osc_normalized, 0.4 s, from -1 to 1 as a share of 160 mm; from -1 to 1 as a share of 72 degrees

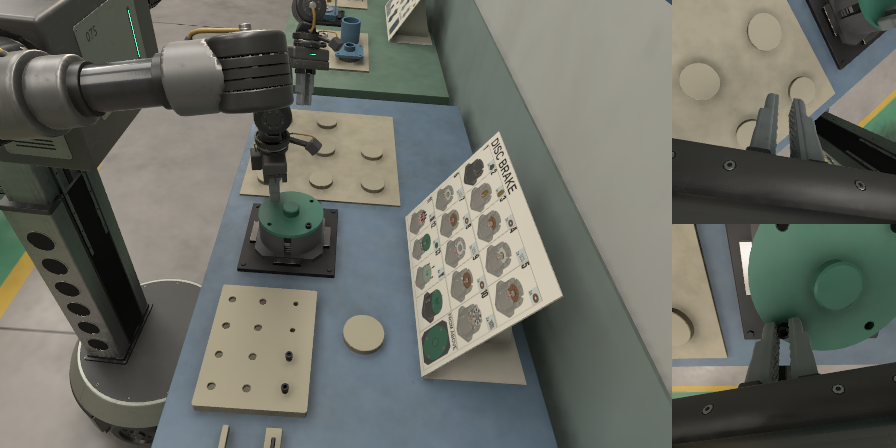R 422 -25 97, 0 0 -100, 26 -97 0, 11. L 451 228 187, 2 -44 -90, -69 -66 31, 12. Base. Camera 583 -790 769, -2 72 -70, 99 9 6

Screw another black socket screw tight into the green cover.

[0.000, 0.000, 0.000, 0.000, 0.000, -0.688, 1.00, 0.000, 0.000, 0.000, 0.000, 0.000, 0.000, 0.78, 0.000, 0.000, 0.000]
